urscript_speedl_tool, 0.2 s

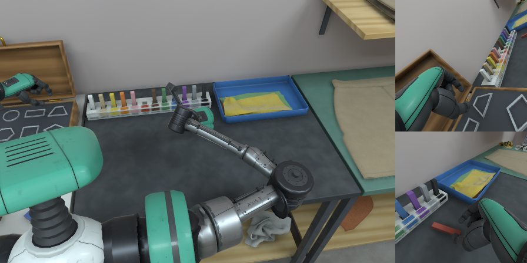R -3 747 777, -24 84 48, 89 0 46, 14, tips 15 27 124, 15 67 125, 7 43 74, -10 41 66, -21 39 60. L -498 666 801, 29 88 37, -55 47 -69, 12, tips 15 -28 125, 16 -67 126, 6 -43 74, -10 -40 66, -22 -39 59. Base. Camera 1593, 1 72 70, 100 -1 0

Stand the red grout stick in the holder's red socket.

speedl(in_tool([-0.011, -0.003, 0.025, -0.02, 0.00, 0.04]), a=5) # right
rq_move(219) # right
set_thumb([0.000, 0.000, 0.000]) # right
set_index([0.000, 0.000, 0.000]) # right
set_middle([0.000, 0.000, 0.000]) # right
set_ring([0.000, 0.000, 0.000]) # right
set_little([0.000, 0.000, 0.000]) # right
speedl(in_tool([0.000, 0.000, 0.000, 0.00, 0.00, 0.00]), a=5) # left
rq_move(223) # left
set_thumb([0.000, 0.000, 0.000]) # left
set_index([0.000, 0.000, 0.000]) # left
set_middle([0.000, 0.000, 0.000]) # left
set_ring([0.000, 0.000, 0.000]) # left
set_little([0.000, 0.000, 0.000]) # left
set_base([0.000, 0.000, 0.00])
